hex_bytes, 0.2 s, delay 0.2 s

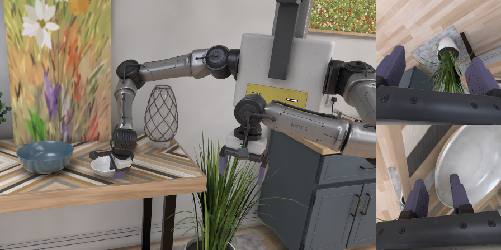R -232 572 1121, -24 90 35, -51 -43 75, 36. L 173 369 765, 0 100 0, -90 0 43, 94. Base. Camera 1367, 2 31 95, 100 -8 0

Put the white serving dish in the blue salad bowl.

800800800800800800FFF800800800800800800000800800800
